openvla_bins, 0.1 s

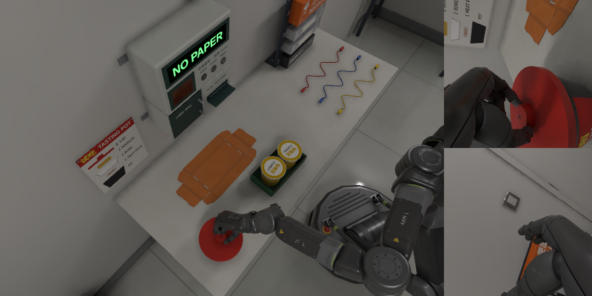R 637 -563 901, -95 -28 15, 31 -72 62, 96, tips 15 -12 123, 21 106 124, 4 106 125, -13 107 122, -28 104 102. L -3 295 1008, -37 78 51, 74 57 -35, 18, tips 15 -23 124, 15 -68 125, 7 -45 63, -10 -42 56, -22 -42 50. Base. Camera 1124, 0 -50 -87

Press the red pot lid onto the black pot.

129 128 128 128 128 128 255 128 128 128 128 128 128 128 128 128 128 128 128 128 128 128 128 129 130 128 128 128 8 128 128 128 128 128 128 128 128 128 128 128 128 128 128 128 128 128 128
